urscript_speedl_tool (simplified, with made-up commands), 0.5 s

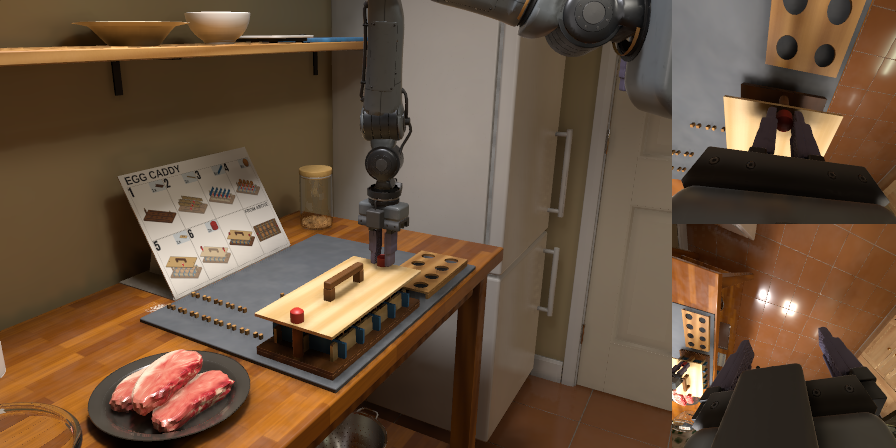R 711 116 1392, 0 100 0, 100 0 -6, 94. L 95 451 1177, 0 100 0, 84 0 -55, 23. Base. Camera 559, 0 30 95, 100 1 0

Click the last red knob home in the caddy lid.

right: speedl(in_tool([0.000, 0.000, 0.000, 0.00, 0.00, 0.00]), a=5)
right: rq_move(0)
left: speedl(in_tool([-0.001, 0.000, -0.026, 0.01, 0.01, 0.00]), a=5)
left: rq_move(194)
set_base([0.000, 0.000, 0.000])
